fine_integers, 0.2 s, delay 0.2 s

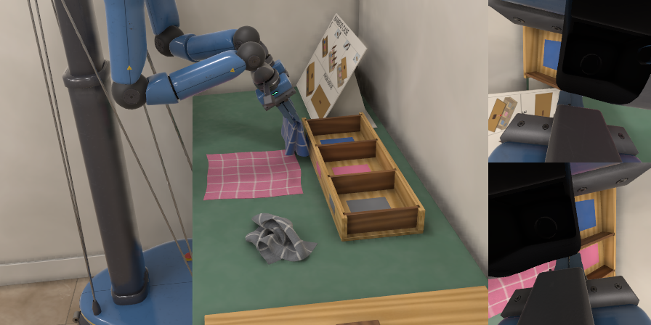R 450 -155 141, 48 12 -87, 88 0 48, 6. L 449 -63 142, 48 -12 -87, -88 0 -48, 4. Base. Camera 257 -1662 825, 3 88 -47, 100 -7 -7
45010,-15540,14107,19550,20126,6306,650,44926,-6282,14198,-19547,20134,-6301,391,0,0,0

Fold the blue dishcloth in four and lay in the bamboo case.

53115,-15996,11221,19594,20183,6214,608,53150,-6646,11278,-19579,20190,-6250,371,12,-17,0
